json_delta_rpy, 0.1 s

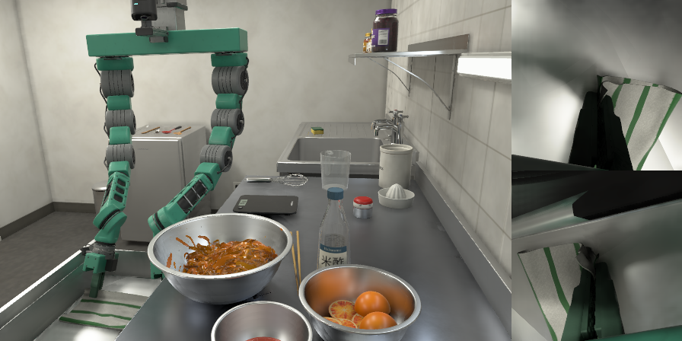R 589 -94 680, 38 -15 -91, -92 3 -39, 2. L 605 150 680, 40 11 -91, 92 -8 39, 3. Base. Camera 1532 564 1360, -95 -15 -27, -15 99 -3

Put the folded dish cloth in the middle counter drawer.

{"right": {"position": {"x": -1.4, "y": 0.5, "z": 1.6}, "rotation": {"roll": 0.2, "pitch": -0.1, "yaw": 0.0}, "grip": 0.22}, "left": {"position": {"x": -1.1, "y": -0.4, "z": 1.4}, "grip": 0.21}}
